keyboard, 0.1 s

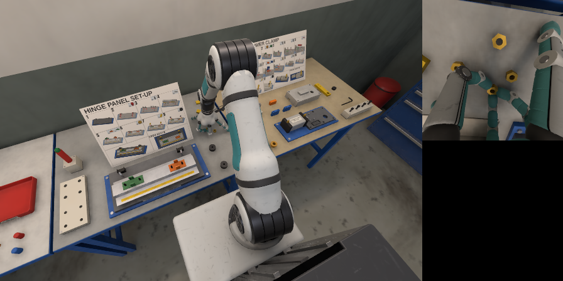R -18 819 635, 0 100 0, -39 0 -92, 14, tips 0 -16 132, 108 -35 133, 9 12 132, -9 13 132, -108 -35 133. Base. Head -23 55. Camera 818, 0 82 57, 100 0 0

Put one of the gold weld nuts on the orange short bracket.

> r4 x14 index -1 1 1
